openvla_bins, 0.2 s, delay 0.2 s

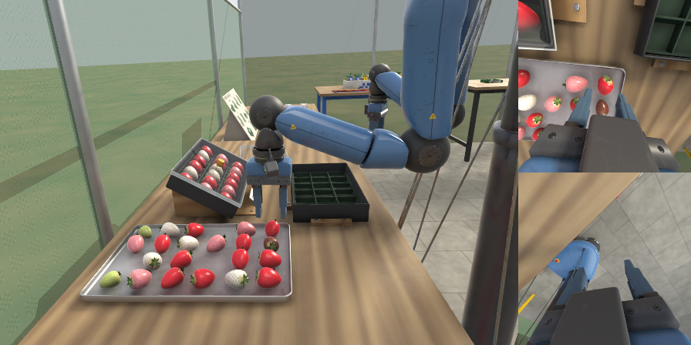R 448 -145 1325, 5 94 33, 55 -31 78, 71. L 28 88 792, 5 94 33, 99 1 -16, 45. Base. Camera 421, -5 -94 -34

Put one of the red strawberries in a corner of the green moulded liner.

128 128 128 128 128 128 191 128 129 128 128 129 128 123 128 128 128
